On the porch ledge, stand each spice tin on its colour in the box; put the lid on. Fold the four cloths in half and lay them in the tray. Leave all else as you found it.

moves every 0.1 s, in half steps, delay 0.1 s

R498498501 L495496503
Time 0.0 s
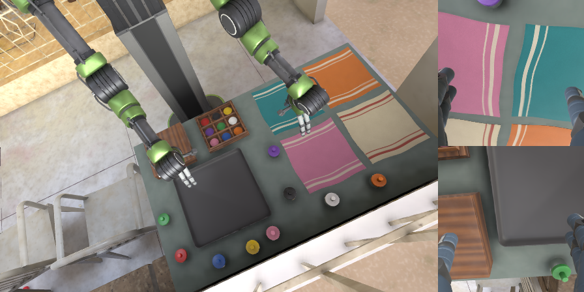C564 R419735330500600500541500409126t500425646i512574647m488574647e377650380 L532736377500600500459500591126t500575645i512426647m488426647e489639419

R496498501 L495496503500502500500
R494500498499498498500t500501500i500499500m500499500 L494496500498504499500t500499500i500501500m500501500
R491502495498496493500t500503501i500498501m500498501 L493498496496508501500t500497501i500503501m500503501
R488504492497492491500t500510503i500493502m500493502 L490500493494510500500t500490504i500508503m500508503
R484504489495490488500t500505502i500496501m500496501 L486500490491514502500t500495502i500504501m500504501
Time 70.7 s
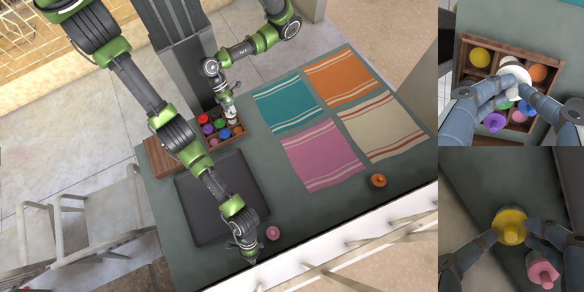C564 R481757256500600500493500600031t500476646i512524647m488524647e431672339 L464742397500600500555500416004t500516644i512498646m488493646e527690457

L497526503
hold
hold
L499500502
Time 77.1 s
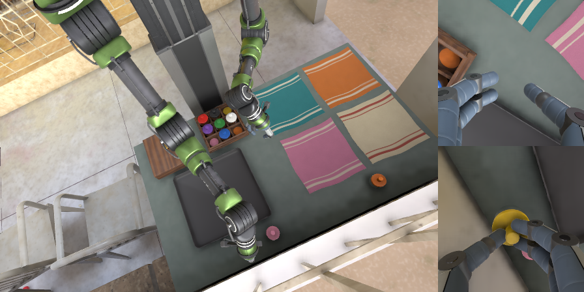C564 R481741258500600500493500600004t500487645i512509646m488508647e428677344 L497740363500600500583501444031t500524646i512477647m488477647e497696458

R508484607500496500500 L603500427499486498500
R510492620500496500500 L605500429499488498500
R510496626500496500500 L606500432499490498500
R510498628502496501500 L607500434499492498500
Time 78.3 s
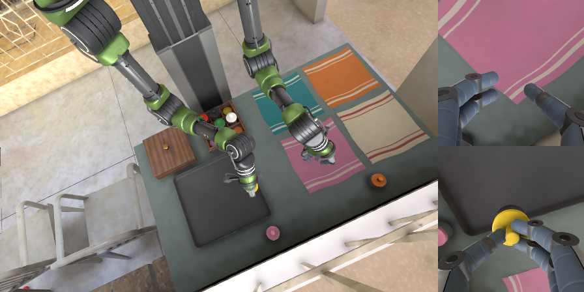C564 R484738313500600499484501599004t500487645i512509646m488508646e411696379 L549741332500600500590500456031t500524646i512477647m488477647e501696419

R485498627500490500500 L618498460
R481500628500490500500 L620498463
R479498627500488500500 L621498465499500498500
R475500626502486501500 L622498468499502498500
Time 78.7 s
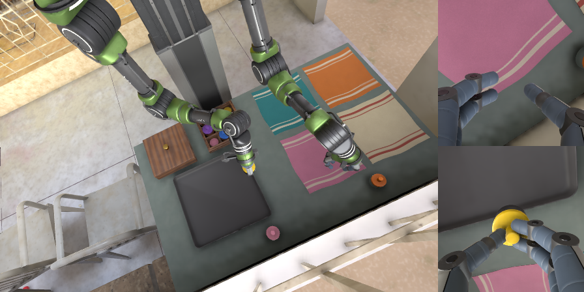C564 R482738333500600499479501598004t500487645i512509646m488508646e402698387 L568742325500600500590500456031t500524646i512477647m488477647e510692408

R473498625502484501500 L621498472
R471500625502484501500 L619500473
R469498624502482501500 L612500475
R465500625502482501500 L596508479
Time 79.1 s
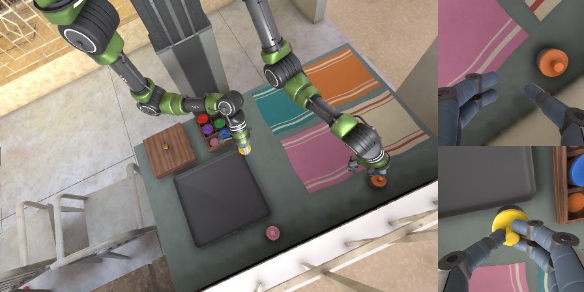C564 R478738352500600499471501596004t500487645i512509646m488508646e391698392 L587742319500600500590500456031t500524646i512477647m488477647e521685398

R463500625502480501500 L576516483
R459500623502480501500 L553530489
R458498621502478501500 L533542493
R454498620502476499500 L516548496
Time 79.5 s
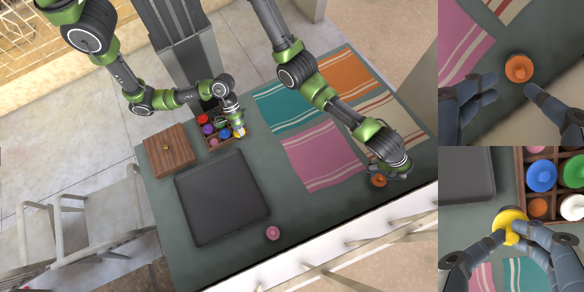C564 R473738372500600499461501592004t500487645i512509646m488508646e381698392 L601744316500600500590500456031t500524646i512477647m488477647e531677391

R452500619502472501500 L506548500
R450500617502470501500 L500540500
R452500613502470501500 L498534501
R454500605502472501500 L498522501
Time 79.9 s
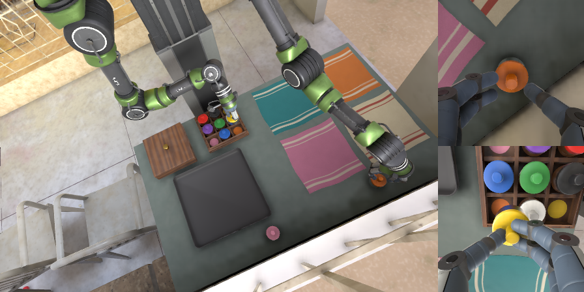C564 R466738391500600499449501586004t500487645i512509646m488508646e374696387 L604752316500600500590500456031t500524646i512477647m488477647e534674388

R457502596502474501500 L498512501
R463508581502478501500
R471516562502484501500
R479528542502490501500
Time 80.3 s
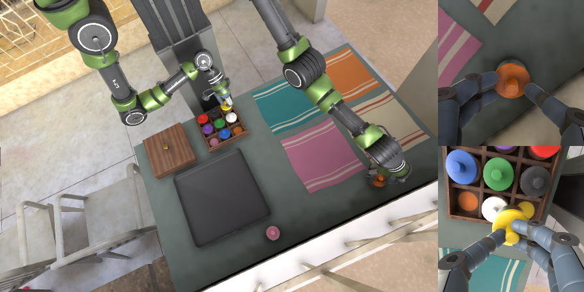C564 R460738406500600499437500577004t500487645i512509646m488508646e373696381 L604755316501600500590499456031t500524646i512477647m488477647e535672387

R488534526
R494536513
R496532505
R497524503
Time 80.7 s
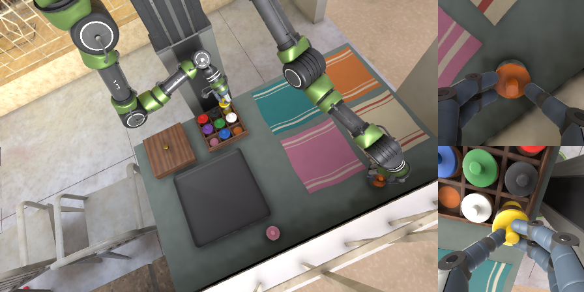C564 R457743411500600500433500575004t500487645i512509646m488508646e373695379 L604755316501600500590499456031t500524646i512477647m488477647e535672387

R498514501t500508497i500492497m500493497
hold
hold
hold
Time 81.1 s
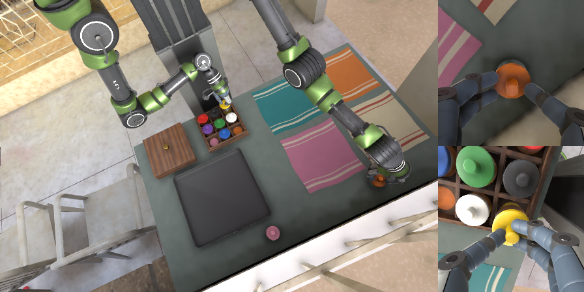C564 R457746412500600500433500575004t500487645i512509646m488508646e373695379 L604755316501600500590499456031t500524646i512477647m488477647e535673387

hold
hold
L498496501
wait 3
Lt500495500i500506500m500505500
R498502501 L499500502
R498504501498500499500 L499504502t500495500i500506500m500506500
R496510501 Lt500495500i500506500m500506500
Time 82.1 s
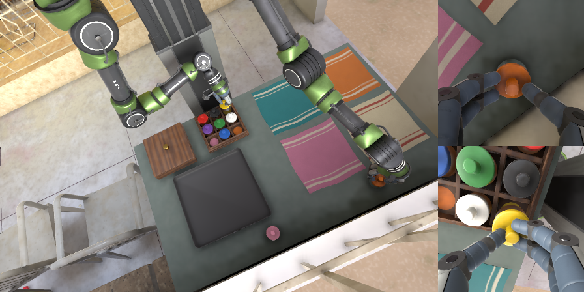C564 R457746412500600500433500575004t500487645i512509646m488508646e373695379 L603755316501600500590499456024t500521646i512480647m488480647e535673387

R496512501 Lt500495500i500506500m500506500
R496514501 Lt500495500i500506500m500506500
R498514501 Lt500495500i500506500m500506500
R498514501 Lt500501500i500506500m500506500
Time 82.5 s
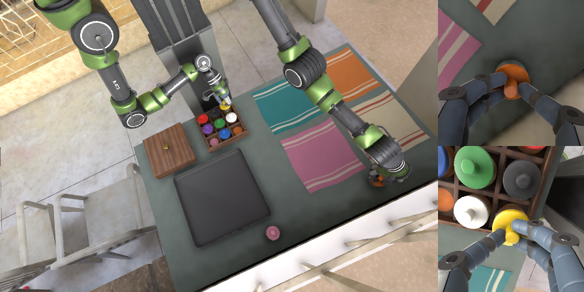C564 R457748411500600500434500575004t500487645i512509646m488508646e372695379 L604756316501600500590499456012t500516646i512487647m488487647e535672387

R498514501 Lt500501500i500506500m500501500
R498514501 Lt500497499i500502499m500502499
R499514502 Lt500490497i500503498m500504498
R499514502 Lt500487495i500505497m500507497
